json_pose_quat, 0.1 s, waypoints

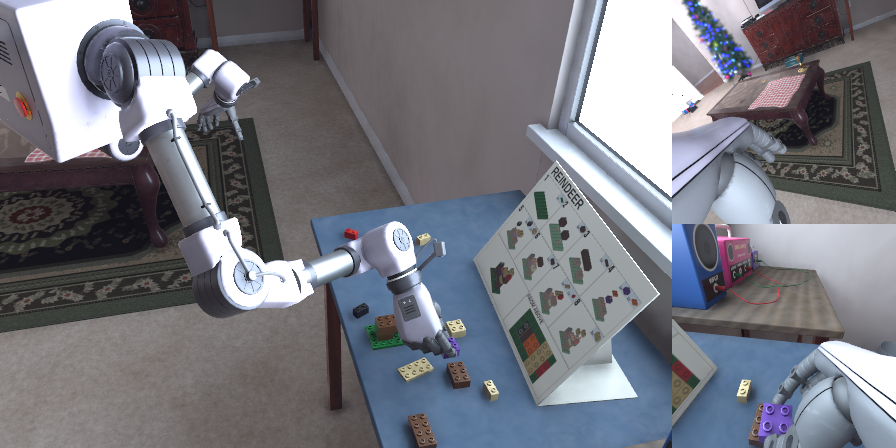R 302 -651 817, 39 -32 -87, -73 -68 -7, 16, tips 13 22 124, 22 61 126, 5 44 64, -12 41 57, -27 39 53. L 520 273 865, 12 1 -99, 4 -100 0, 96, tips 15 12 123, 26 -105 124, 5 -106 125, -16 -106 122, -40 -102 103. Base. Camera -391 -1037 1664, 58 56 -59, 68 -73 -2
{"right": {"position": [0.302, -0.651, 0.817], "rotation": [0.069, 0.883, -0.391, 0.249], "gripper": 0.016, "thumb": [0.013, 0.022, 0.124], "index": [0.022, 0.061, 0.126], "middle": [0.005, 0.044, 0.064], "ring": [-0.012, 0.041, 0.057], "little": [-0.027, 0.039, 0.053]}, "left": {"position": [0.520, 0.273, 0.865], "rotation": [0.001, -0.998, -0.021, -0.063], "gripper": 0.096, "thumb": [0.015, 0.012, 0.123], "index": [0.026, -0.105, 0.124], "middle": [0.005, -0.106, 0.125], "ring": [-0.016, -0.106, 0.122], "little": [-0.040, -0.102, 0.103]}, "base": [0.000, 0.000, 0.000]}

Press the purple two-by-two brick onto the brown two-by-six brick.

{"right": {"position": [0.316, -0.573, 0.826], "rotation": [0.069, 0.882, -0.394, 0.249], "gripper": 0.000, "thumb": [0.018, 0.048, 0.117], "index": [0.020, 0.037, 0.115], "ring": [-0.012, 0.042, 0.056], "little": [-0.027, 0.040, 0.051]}}
